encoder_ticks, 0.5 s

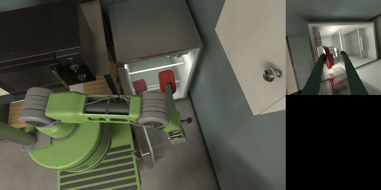R joints 104 83 86 78 72 102, 239 -545 222, 94 -9 -34, -33 3 -94, 69. Torso joints 11. Camera -268 -367 1347, 42 -2 -91, -18 -98 -7
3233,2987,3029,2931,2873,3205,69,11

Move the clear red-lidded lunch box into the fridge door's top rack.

3349,2906,3087,2755,2915,3214,50,11
